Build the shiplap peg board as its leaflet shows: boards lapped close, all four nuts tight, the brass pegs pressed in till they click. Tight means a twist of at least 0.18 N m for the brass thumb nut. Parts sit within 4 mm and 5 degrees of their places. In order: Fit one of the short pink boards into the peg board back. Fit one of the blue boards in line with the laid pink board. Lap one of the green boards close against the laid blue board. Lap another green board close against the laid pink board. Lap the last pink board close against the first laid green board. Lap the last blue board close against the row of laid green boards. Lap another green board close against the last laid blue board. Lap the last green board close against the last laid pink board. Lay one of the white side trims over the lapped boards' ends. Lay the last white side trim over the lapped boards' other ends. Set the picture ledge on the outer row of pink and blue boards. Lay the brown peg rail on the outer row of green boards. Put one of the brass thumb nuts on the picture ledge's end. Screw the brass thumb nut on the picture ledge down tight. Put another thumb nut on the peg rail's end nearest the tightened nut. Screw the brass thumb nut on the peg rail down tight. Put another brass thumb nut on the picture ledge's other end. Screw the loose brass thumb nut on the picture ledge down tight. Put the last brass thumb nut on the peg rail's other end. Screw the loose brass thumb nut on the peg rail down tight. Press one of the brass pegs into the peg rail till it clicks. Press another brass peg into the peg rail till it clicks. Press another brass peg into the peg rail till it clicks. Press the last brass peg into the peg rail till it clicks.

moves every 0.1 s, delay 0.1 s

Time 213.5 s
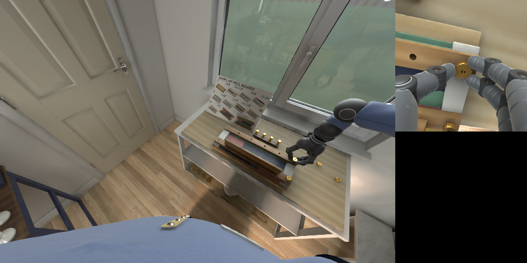C550 R642669345500600500583500444014t500481676i515519678m485517678e695547259

R500497501500550500500
R500497501500550500500
R501497501500550500500
R501497501500549500500
R501497500500550500500
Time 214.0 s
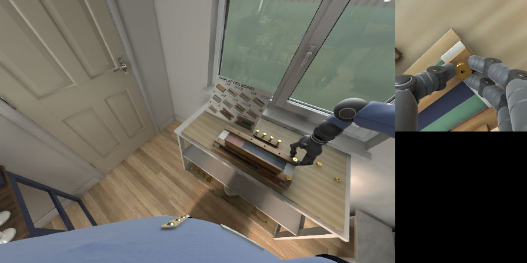C550 R643669346500600500506500400014t500481676i515519678m485517678e695551258

R501497500500550500500
R501497499500550500500
R501497499500549500500e501489501
R501497499500550500500
R501497499500550500500
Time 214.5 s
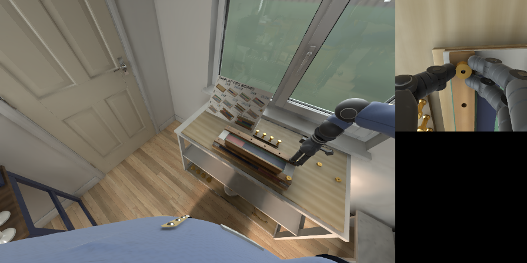C550 R644669346500600500425500433014t500482676i515519678m485517678e695551257

R501498497500550500500e501503497
R500498497500550500500
R500498497500549500500
R500498497499549500500
R499498497499550500500
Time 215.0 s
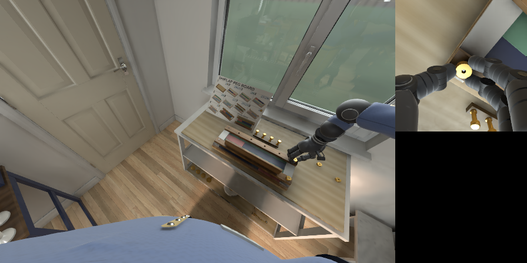C550 R644669345500600500402500518014t500482676i515519678m485517678e696551256

R499498498500550500500e501500497
R498498498500550500500
R498497498500549500500
R498498498500548500500
R498498498500548500500e500502499
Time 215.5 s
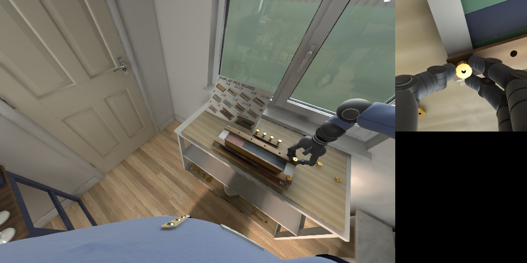C550 R644668344500600500453500588014t500482676i515520678m485517677e696552256

R497498498500548500500
R497498499500548501500
R497498499500548501500e500504499
R497498500500548500500
R497497500500542500500t500505498i500495498m500495499
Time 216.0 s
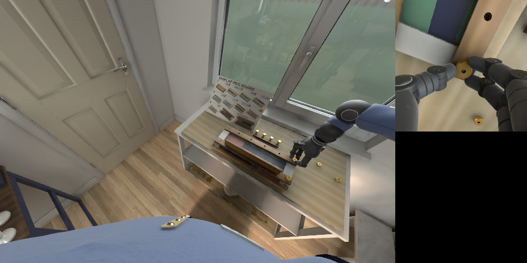C550 R643669344500600500538500592014t500482676i515519678m485516677e696554255

R498498500500529500500t500501500i500499500m500499500
R499498500500508500500t500499500i500501500m500501500
R499498499500481500500t500498500i500503500m500503500e500498500
R500498499500461500500t500497500i500504500m500504500
R500498499500453500500
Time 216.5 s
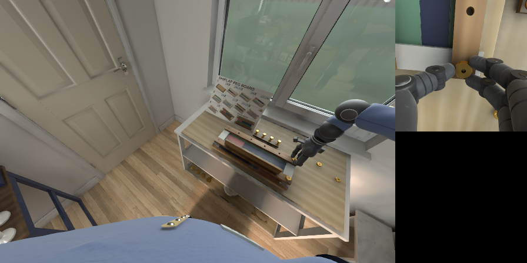C550 R643669344500600500551500586019t500479676i515522678m485519678e696555256

R500499499500451500500t500498500i500501500e501497497
R501499499500452500500t500498500m500503500
R501498500501452499500
R500498500501452499500e500497500
R500498500500452500500t500499500
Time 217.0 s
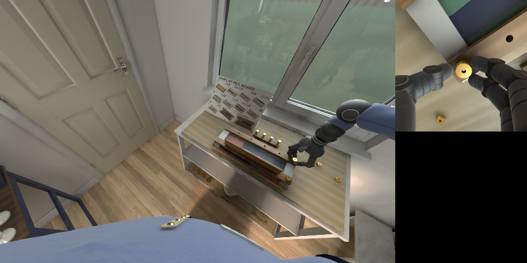C550 R644669344500600500466500594025t500476676i515523678m485523678e696554255

R500498501500451500500t500499500i500501500m500501500
R500498501500450499500
R500498501500450499500e500496501
R499498501500450500500
R499498501500451500500
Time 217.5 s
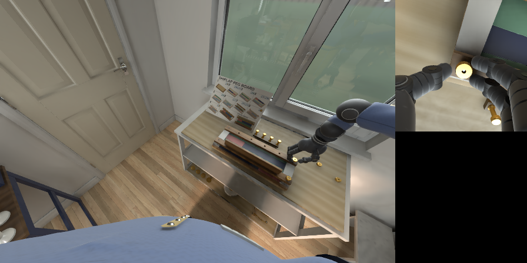C550 R644669345500600500405500531027t500475676i515524678m485524678e696551256

R499498501501451499500
R498498501501450499500e500495503
R498498501500450500500
R498497501500450500500
R497499500500450499500
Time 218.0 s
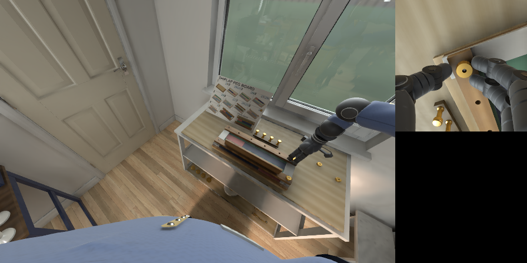C550 R644668346499600500417499444027t500475676i515524678m485524678e695549257

R497498499500451499500e499498503
R497498499500451500500
R497498500501451500500
R497499499501450500500e501497500
R498499499500450499500
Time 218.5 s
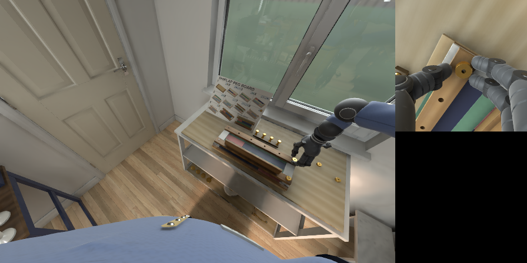C550 R643669346500600500492500400027t500475676i515524678m485524678e695549258

R498498499500450499500
R497499499500451500500
R498498498501451500500
R498498498501450500500
R498498498500450500500e500493500
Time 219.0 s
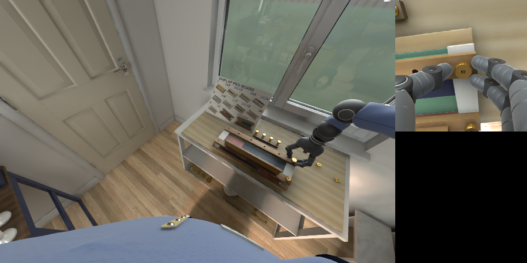C550 R643670345500600500574500433027t500475676i515524678m485524678e695549259

R498498498500451499500t500504500i500495500m500495500
R499498498500451499500
R499499497500452500500t500504500i500495500
R499499498500463500500t500504500i500495500m500495500e500497499
R499499498500478500500t500504500i500495500m500495500
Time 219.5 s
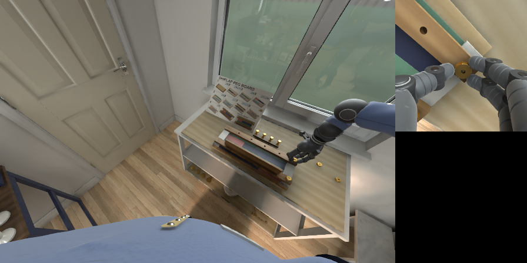C550 R643669344500600500599500514019t500479676i515520678m485519678e695546259

R499498499500490500500t500499500i500500499m500495500
R499498499500496500500t500503499i500497499m500498499
Rt500507497i500494497m500496498
Rt500512496i500490497m500493497
R498499500500501500500t500511496m500493497
R498498500500515500500t500509497i500492498m500494498
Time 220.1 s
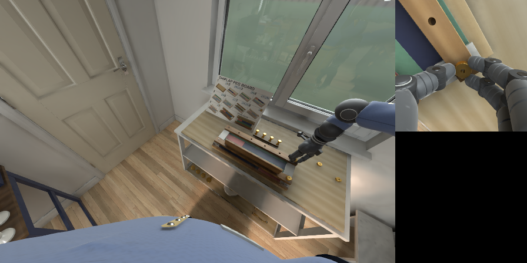C550 R643668344500600500596500528015t500481676i515519678m485517678e695544259

R498498501500534500500t500507497m500495498
R499498501500547500500t500509497m500494498e500504500
R499498501500550500500t500510496i500491497m500493497
R499498502500550500500i500490497m500492497
R499498501500550500500
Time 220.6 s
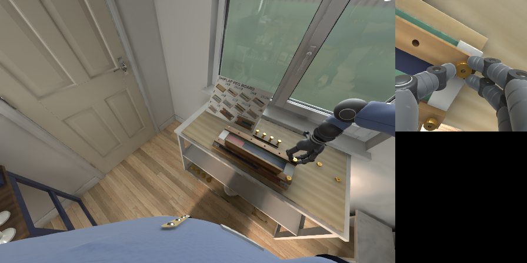C550 R642669345500600500595500470014t500481676i515518678m485517678e695546259

R500497501500550500500e500502499
R500497501500550500500
R500497501500550500500
R501497501500550500500e501503498
R501498501500550500500
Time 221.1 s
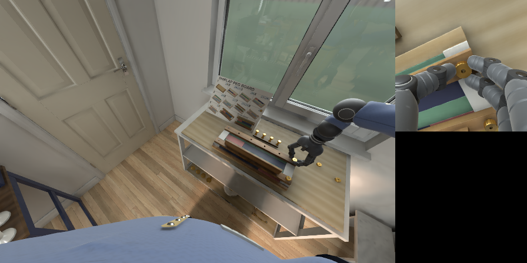C550 R643669345500600499534499406014t500481676i515518678m485516678e695549259

R501497500500550500500
R501497500500550500500
R501498499500550500500e501502497
R501497499500550500500
R501497499500550500500
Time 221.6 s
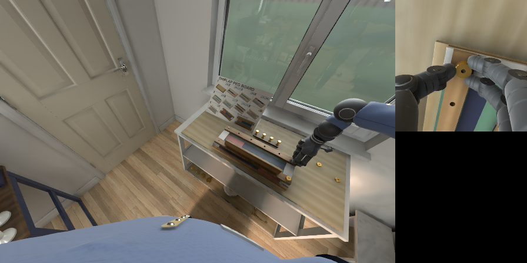C550 R643670346500600499447499415014t500481676i515518678m485517678e695550258

R501498498500550500500e501504496
R501498498500550500500
R500498498500550500500
R500498498500550500500e501503496
R500498497500550500500
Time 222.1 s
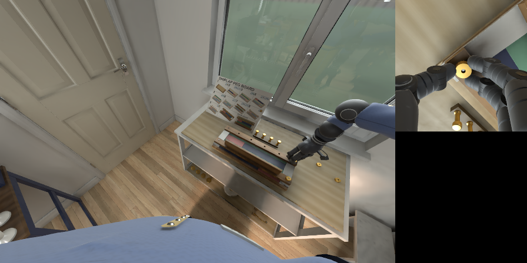C550 R644670345499600500400499491014t500481676i515518678m485516678e696552256

R499498497500550500500
R499498497500549500500e500503499
R499498498500548500500
R498498498500548500500
R498498498500548500500e500502500
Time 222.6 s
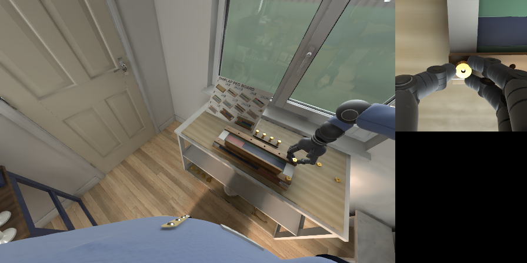C550 R644670344500600500431499572014t500481676i515518678m485516678e696553255

R498498498499548500500
R498498498499547500500t500509497m500494498
R498498499500537500500t500504499i500496499m500497499
R498498499500522500500t500499500i500501500m500501500
R499498499500497500500t500498500i500502500m500502500
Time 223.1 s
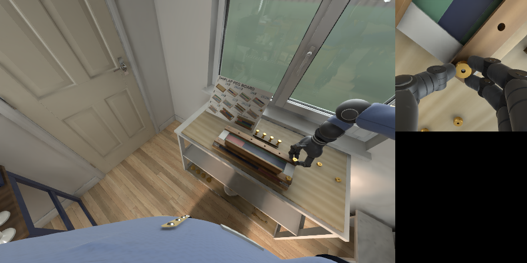C550 R643669344500600500505500600014t500481676i515518678m485516678e696554255

R500498499500471500500t500497500i500503500m500503500e500497500
R500498500500456500500t500496500i500504500m500504500
R500498500500452500500i500504499m500506500
R500499499500452500500t500497500i500502499e500499500
R500499500501452499500m500503500
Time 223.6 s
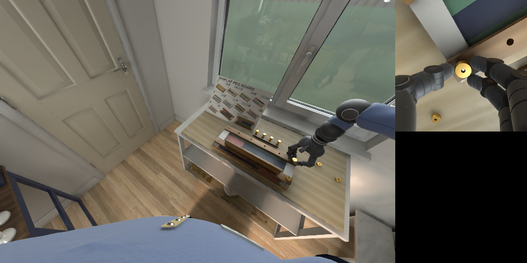C550 R644669344500600500459500591024t500476676i515523679m485521678e696553256

R500498501501452499500
R500498501500452500500e500498500
R499498501500451500500
R499498502500450499500e500495501
R498498501500450499500
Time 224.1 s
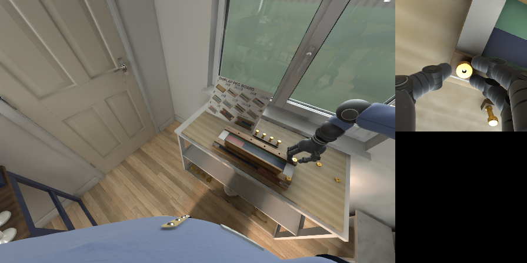C550 R644670345499600500404499526027t500475676i515524678m485524678e696552256

R498497501500450500500
R498498501500450500500e499497502
R498499500501450500500
R497498501501450499500
R497499500500450499500e501498503
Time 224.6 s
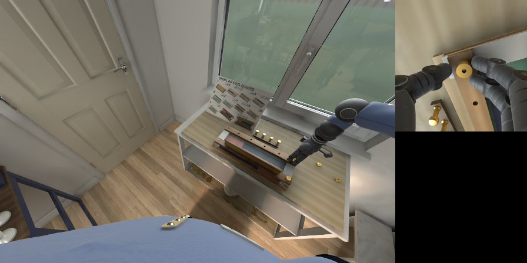C550 R644670346499600500420499440027t500475676i515524678m485524678e695551257

R498498500500450499500
R498498500500450500500
R497497499500450500500e500496501
R497498499500450500500
R497498499501450500500
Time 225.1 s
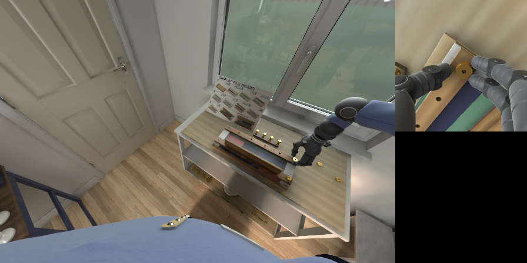C550 R643668346500600499499499400027t500475676i515524678m485524678e695548259

R497500498500450500500
R498499498500450499500e500497501
R498499498500450499500
R498498498501450500500
R498498497500451500500e502497496
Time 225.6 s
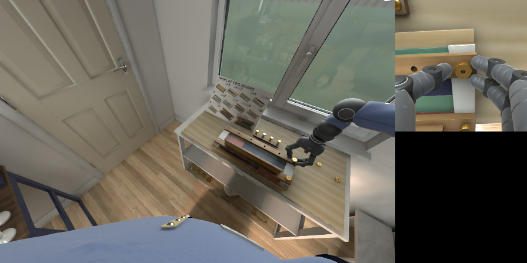C550 R642669345501600500579499438027t500475676i515524678m485524678e695547260

R499498497500451500500
R499499498500451500500t500501500
R499500498500461500500t500505500i500495500m500495500e500499499
R499500499500476500500
R499499499500489500500t500505500
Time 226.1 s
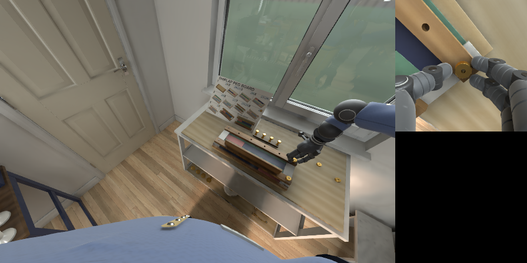C550 R642669344500600500598500518025t500476676i515524678m485523678e695546259

Rt500505500i500495500m500495500
Rt500499500i500499500m500495500
Rt500499500m500499500
Rt500505498i500496499m500498499
Rt500513495i500491497m500493497
R498498499t500520492i500486495m500487495
R499498500500510500500t500522490i500483493m500485493
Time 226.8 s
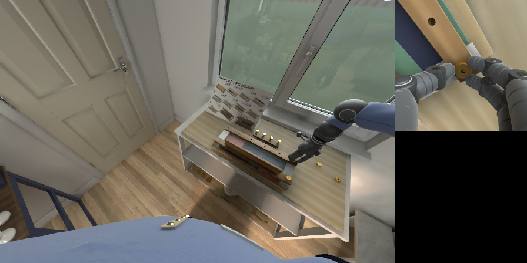C550 R643669344500600500596500528016t500480676i515519678m485518678e695545259

R499499501500525500500i500483493m500485494
R499499501500538500500m500485494e500503500
R499499501500546500500
R499499501500549500500
R500498501500550500500
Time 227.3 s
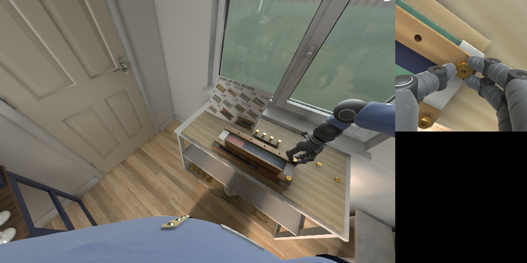C550 R642669345500600500598500480013t500482676i515518677m485516677e695546259

R500498501500550500500
R500498501500551500500
R501498501500551500500
R501498501500550500500
R501498500500550500500
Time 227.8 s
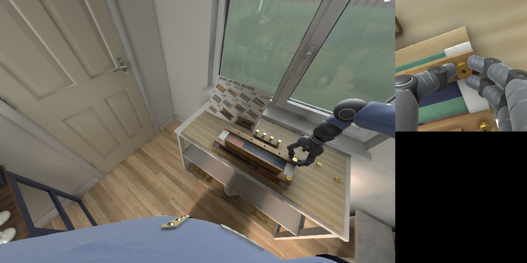C550 R643669346500600500543500410013t500482676i515518677m485517677e695550258

R501498500500551500500
R501498500500551500500
R501498499500550500500
R501498499500550500500
R501498498500550500500
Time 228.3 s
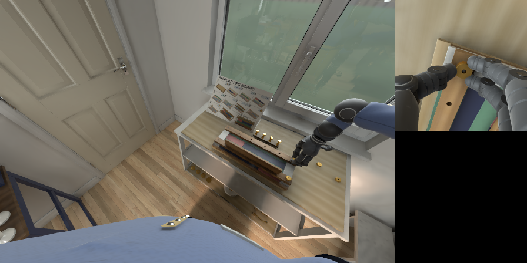C550 R643669346500600500454500411013t500482676i515518677m485517677e695553257

R501499498500550500500
R500499498500550500500
R500499498500550500500
R500499499500541500500
R500499499500529500500e500484503
